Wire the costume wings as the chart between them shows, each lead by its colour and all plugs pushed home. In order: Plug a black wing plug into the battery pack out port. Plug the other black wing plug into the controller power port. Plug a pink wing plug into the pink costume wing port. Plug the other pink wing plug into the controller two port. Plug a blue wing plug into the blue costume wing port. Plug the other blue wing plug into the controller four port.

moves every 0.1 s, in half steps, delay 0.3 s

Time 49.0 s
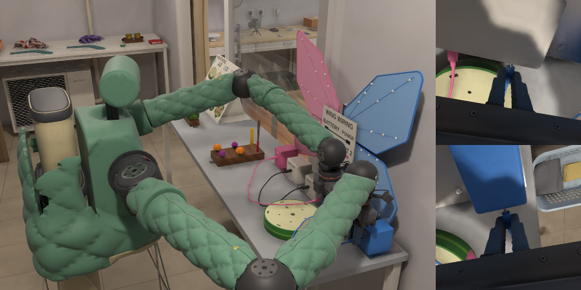C526 R596712518500600500531500405010e518663419 L584711556500600500531500405011e521631664

R502494502
hold
hold
R507494505 L505496505
R511494506 L509496505
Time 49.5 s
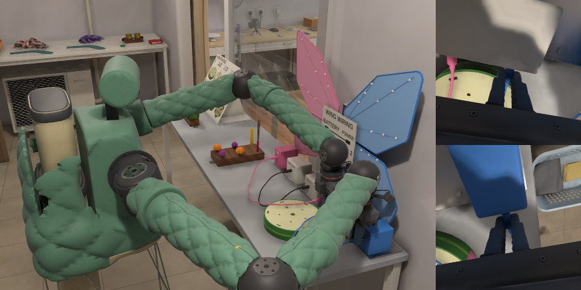C526 R597712518499600500531500405010e519663420 L585711556500600500531500405011e521632663

R515494506 L513496508
R513492506501500496500 L511496508
R511492506 L513496508
R513492506 L513496508503500496500
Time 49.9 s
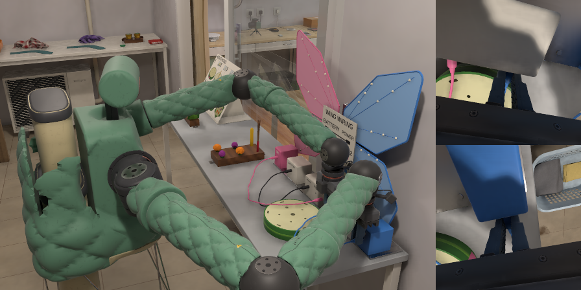C526 R598712519499600500531500405010e520663421 L586711556500600500531500405011e521633663

L513496506
L507496505501500496500e502500486
hold
hold
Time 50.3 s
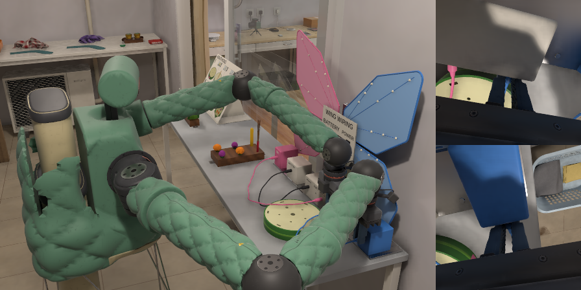C526 R600712519499600500531500405010e521662422 L588711557499600500531500405011e522634663

R500492502 L499496504
R494492501 L496496501
L494496501
R494492501
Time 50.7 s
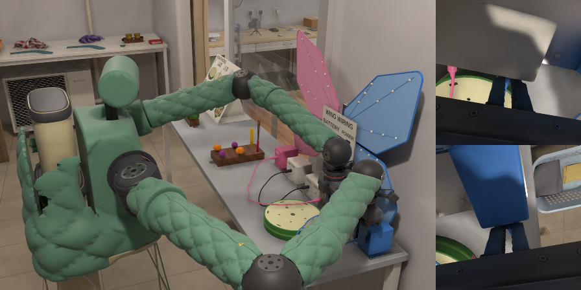C526 R600712519499600499531500405010e521662422 L588711557500600500531500405011e521633662

hold
hold
hold
R496494501
hold
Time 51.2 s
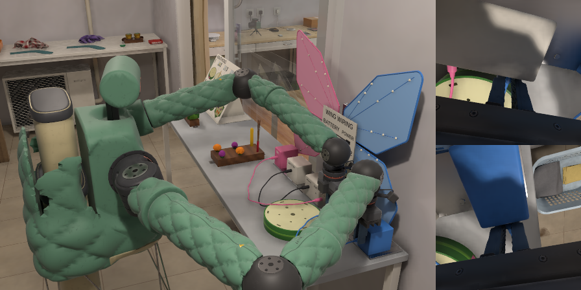C526 R600712519501600500531500405010e520663421 L588712557501600500531500405011e521632663

hold
hold
R496494499500500500513 L494494501500500500513
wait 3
R496492499 L498492500
R492472499 L494474497
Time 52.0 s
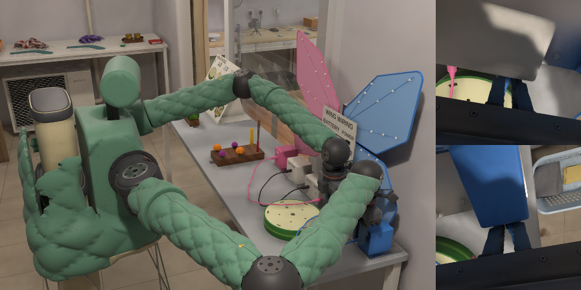C526 R600712519501600500531500405014e520663421 L588712557501600500531500405011e521632663

R482448496500500500505 L484450496500500500505
R467424493 L469426492
R457414490500500500508 L455416488500500500507e489462490
R450412485 L448412485e485454490
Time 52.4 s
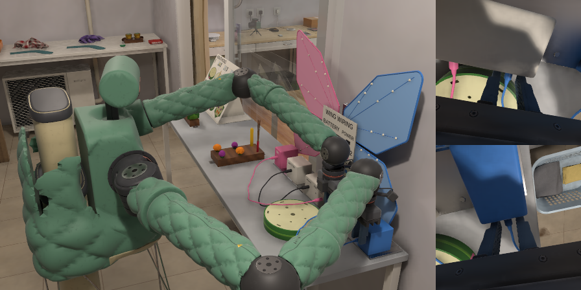C526 R599710519501600500531500405023e520663421 L587709557501600500531500405024e521631663

R448418483500500500506 L448418485500500500506
R452426485 L451428487
R459438490 L459436488500500502503
R467450491 L469450492
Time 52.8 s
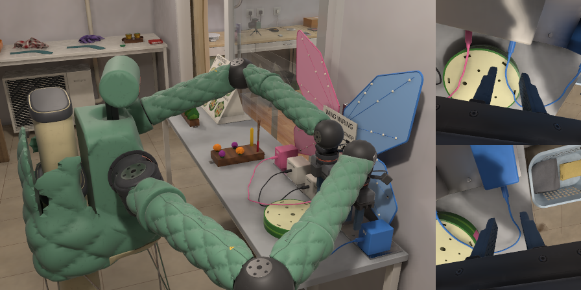C526 R593696517501600500531500405036e516661418 L581696554501600500531500405036e517621664

R477466495 L477466495
R486480498 L486482498
R494492501500500500503
hold
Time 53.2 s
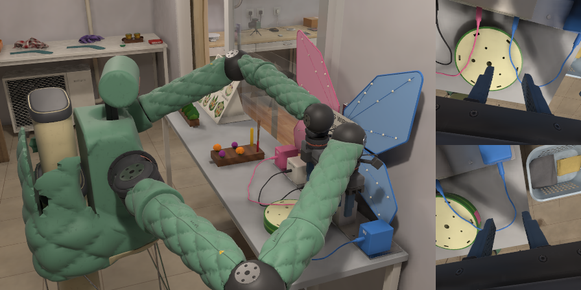C526 R583682514501600500531500405042e512661416 L571682552501600500531500405045e514614664

hold
hold
hold
hold
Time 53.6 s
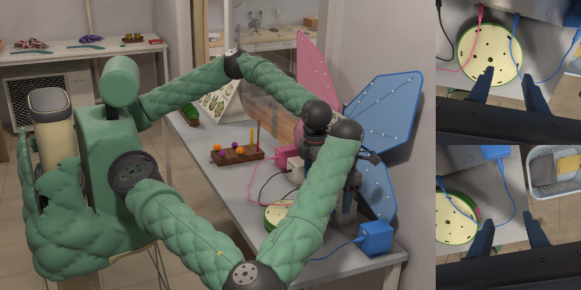C526 R581679513501600500531500405045e511661415 L570679551500600500531500405045e514613665

hold
hold
hold
hold
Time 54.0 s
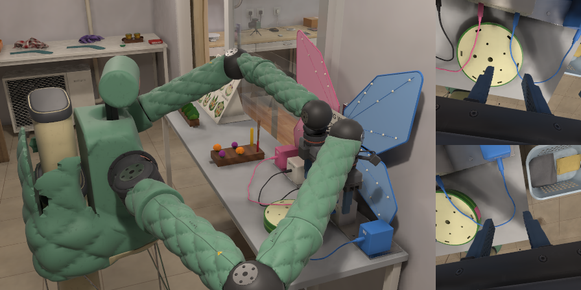C526 R581679513501600500531500405045e511661415 L569679551500600500531500405045e514613665

hold
hold
hold
hold
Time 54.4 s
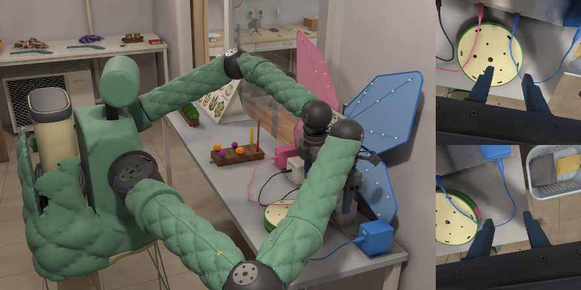C526 R581679513501600500531500405045e511661415 L569679551500600500531500405045e514613665

done
